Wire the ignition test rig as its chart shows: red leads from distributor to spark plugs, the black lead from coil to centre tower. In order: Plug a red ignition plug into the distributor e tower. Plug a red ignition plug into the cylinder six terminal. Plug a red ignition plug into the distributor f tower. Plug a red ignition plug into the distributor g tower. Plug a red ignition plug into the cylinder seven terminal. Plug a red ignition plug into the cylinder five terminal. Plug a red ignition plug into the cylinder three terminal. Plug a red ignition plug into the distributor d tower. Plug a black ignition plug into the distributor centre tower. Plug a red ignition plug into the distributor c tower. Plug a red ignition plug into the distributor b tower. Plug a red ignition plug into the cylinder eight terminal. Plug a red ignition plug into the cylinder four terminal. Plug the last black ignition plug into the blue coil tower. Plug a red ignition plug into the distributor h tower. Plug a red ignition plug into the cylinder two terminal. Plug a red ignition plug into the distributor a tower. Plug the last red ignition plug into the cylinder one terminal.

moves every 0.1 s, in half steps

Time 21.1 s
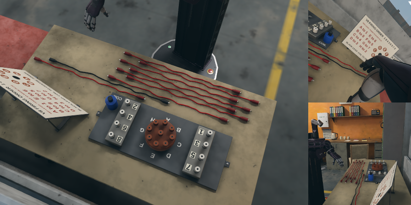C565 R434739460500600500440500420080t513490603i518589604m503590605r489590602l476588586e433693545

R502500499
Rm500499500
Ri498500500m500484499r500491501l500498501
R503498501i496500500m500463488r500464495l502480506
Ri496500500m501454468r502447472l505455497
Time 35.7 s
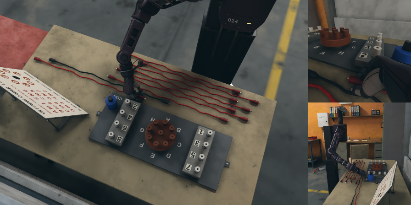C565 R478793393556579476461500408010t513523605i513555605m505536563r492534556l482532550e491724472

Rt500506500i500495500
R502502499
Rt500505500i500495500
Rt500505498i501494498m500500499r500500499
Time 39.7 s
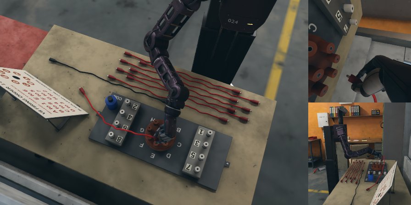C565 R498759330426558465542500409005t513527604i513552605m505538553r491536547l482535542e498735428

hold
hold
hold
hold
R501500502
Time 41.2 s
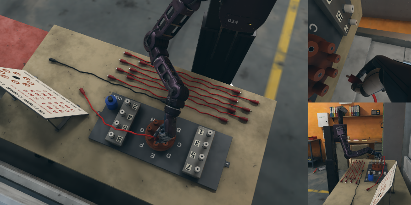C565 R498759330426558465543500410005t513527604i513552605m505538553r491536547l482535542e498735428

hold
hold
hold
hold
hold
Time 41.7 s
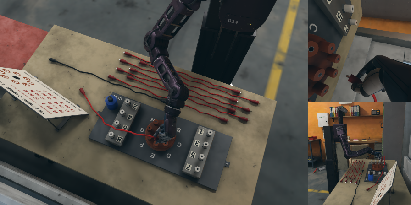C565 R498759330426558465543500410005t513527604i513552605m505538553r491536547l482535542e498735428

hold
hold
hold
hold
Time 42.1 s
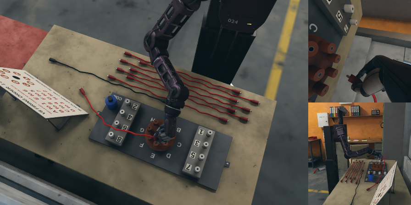C565 R498759330426558465543500410005t513527604i513552605m505538553r491536547l482535542e498735428

hold
hold
hold
hold
hold
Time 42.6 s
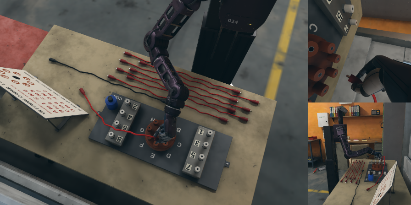C565 R498759330426558465543500410005t513527604i513552605m505538553r491536547l482535542e498735428

hold
hold
hold
hold
hold
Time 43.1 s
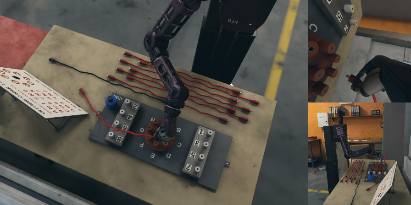C565 R498759330426558465543500410005t513527604i513552605m505538553r491536547l482535542e498735428

hold
hold
hold
hold
hold
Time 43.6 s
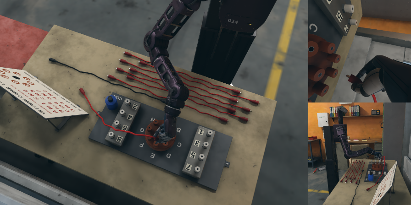C565 R498759330426558465543500410005t513527604i513552605m505538553r491536547l482535542e498735428

hold
hold
hold
hold
hold
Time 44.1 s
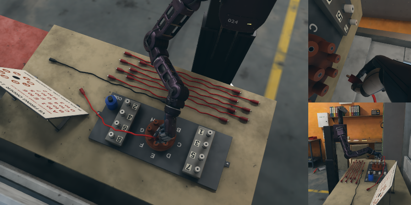C565 R498759330426558465543500410005t513527604i513552605m505538553r491536547l482535542e498735428

Rt501512496i501489496
hold
hold
hold
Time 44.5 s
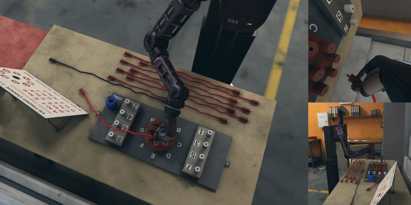C565 R498759330426558465543500410005t514527604i513552605m505538553r491536547l482535542e498735428

hold
hold
hold
hold
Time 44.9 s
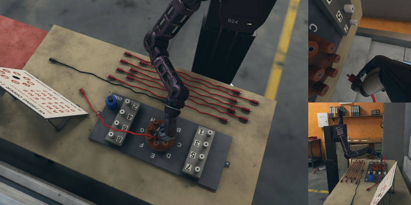C565 R498759330426558465543500410005t514527604i513552605m505538553r491536547l482535542e498735428

hold
hold
hold
hold
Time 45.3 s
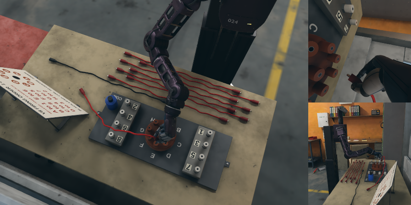C565 R498759330426558465543500410004t514527604i513552605m505538553r491536547l482535542e498735428

hold
hold
Rt499511496
hold
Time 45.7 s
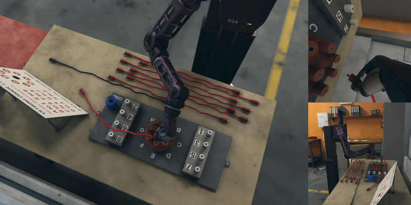C565 R498759330426558465543500410005t514527604i513552605m505538553r491536547l482535542e498735428

hold
hold
hold
hold
hold
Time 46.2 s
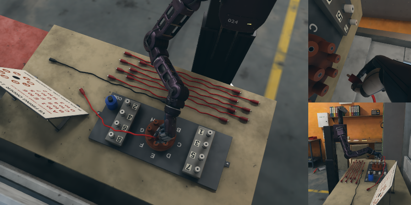C565 R498759330426558465543500410005t514527604i513552605m505538553r491536547l482535542e498735428

hold
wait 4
R500508500498500516500
R500518500496500529500
R503526501494500538500
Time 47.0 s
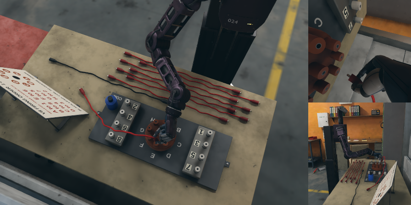C565 R498761330419547464542504409005t514527604i513552605m505538553r491536547l482535542e500736429

R506528501493500536500
R506526501495500525500
R503524501497500514500
R503518501t499512496i502487495
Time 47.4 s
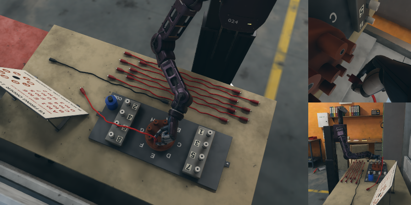C565 R498766330413533463541507409005t514527604i513552605m505538553r491536547l482535542e505739430

R503514501499500503500t499511497i502488496
hold
R500502500
hold
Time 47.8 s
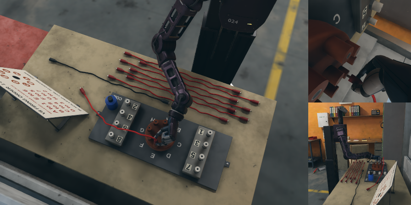C565 R498767330413532463541507409005t513527604i513551605m505538553r491536547l482535542e506740430

hold
hold
hold
hold
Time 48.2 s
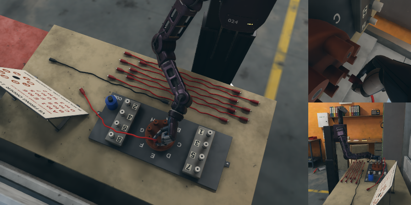C565 R498767330413532463541507409005t512527604i513551605m505538553r491536547l482535542e506740430

hold
hold
hold
hold
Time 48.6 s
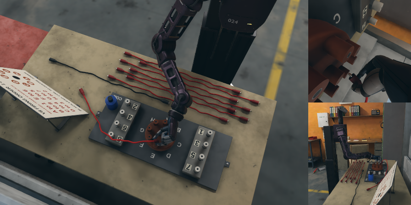C565 R498767330413532463541507409005t512527604i513551605m505538553r491536547l482535542e506740430

hold
hold
hold
Rt502512496
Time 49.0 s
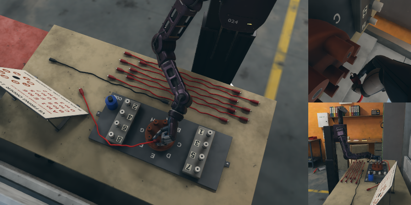C565 R498767330413532463541507409005t512527604i513551605m505538553r491536547l482535542e506740430

hold
hold
hold
hold
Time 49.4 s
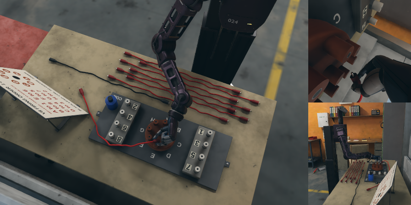C565 R498767330413532463541507409005t513527604i513551605m505538553r491536547l482535542e506740430

hold
hold
hold
hold
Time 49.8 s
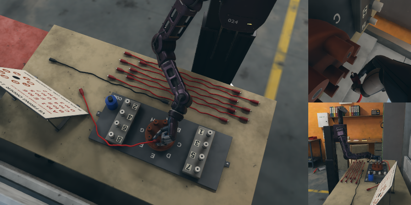C565 R498767330413532463541507409005t513527604i513551605m505538553r491536547l482535542e506740430

hold
hold
hold
hold
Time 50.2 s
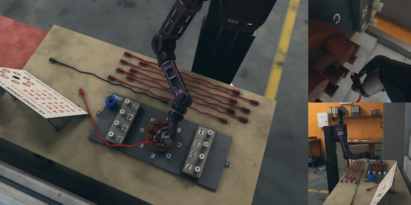C565 R498767330413532463541507409005t513527604i513551605m505538553r491536547l482535542e506740430

hold
hold
hold
hold
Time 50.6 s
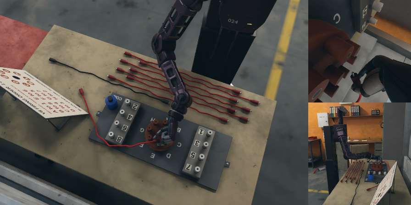C565 R498767330413532463541507409005t513527604i513551605m505538553r491536547l482535542e506740430

hold
hold
hold
hold
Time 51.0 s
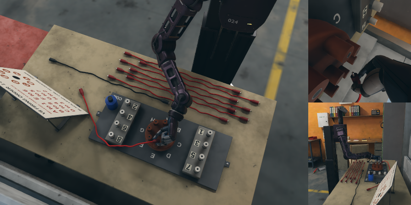C565 R498767330413532463541507409005t513527604i513551605m505538553r491536547l482535542e506740430

hold
hold
hold
hold
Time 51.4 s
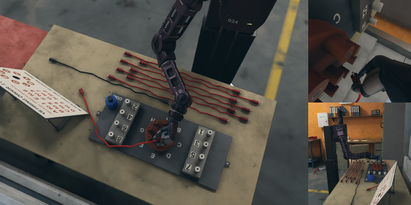C565 R498767330413532463541507409005t513527604i513551605m505538553r491536547l482535542e506740430

hold
hold
hold
hold
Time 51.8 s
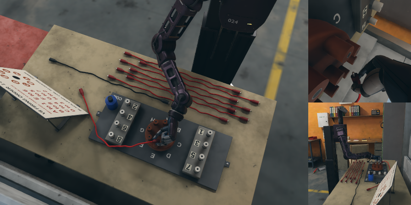C565 R498767330413532463541507409005t513527604i513551605m505538553r491536547l482535542e506740430

hold
hold
hold
hold
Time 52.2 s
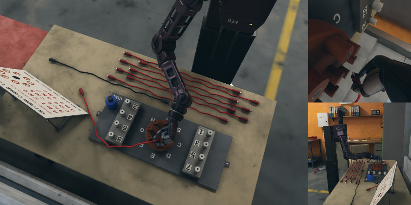C565 R498767330413532463541507409005t513527604i513551605m505538553r491536547l482535542e506740430

hold
hold
hold
hold
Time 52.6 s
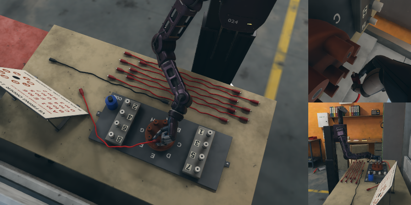C565 R498767330413532463541507409005t513527604i513551605m505538553r491536547l482535542e506740430

hold
hold
hold
hold
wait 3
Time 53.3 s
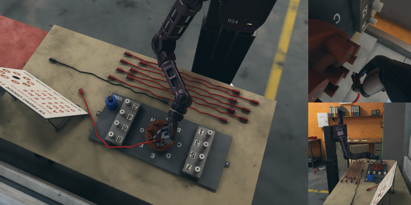C565 R498767330413532463541507409005t513527604i513551605m505538553r491536547l482535542e506740430

hold
Ri502489496
hold
hold
hold
